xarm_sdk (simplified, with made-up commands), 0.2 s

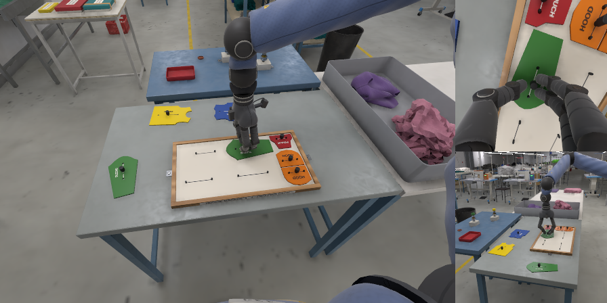R 652 -153 41, -4 -6 -100, -97 -23 6, 15, tips 0 -19 177, 15 18 178, -15 18 178. Base. Camera 134 -16 605, 65 -9 -76, -15 -99 0
arm.set_servo_cartesian([652.3, -152.9, 40.9, 176.7, -2.9, -76.8])
arm.set_gripper_position(81)
arm.move_thumb(0.0, -19.2, 176.8)
arm.move_index(15.2, 17.8, 178.1)
arm.move_middle(-15.2, 17.8, 178.3)
base.move(0.0, 0.0, 0.0)

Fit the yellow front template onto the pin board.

arm.set_servo_cartesian([652.5, -153.1, 55.3, 176.8, -2.9, -76.8])
arm.set_gripper_position(157)
arm.move_thumb(0.0, -26.0, 176.8)
arm.move_index(15.2, 24.8, 178.1)
arm.move_middle(-15.2, 24.9, 178.3)
base.move(0.0, -0.1, 0.0)
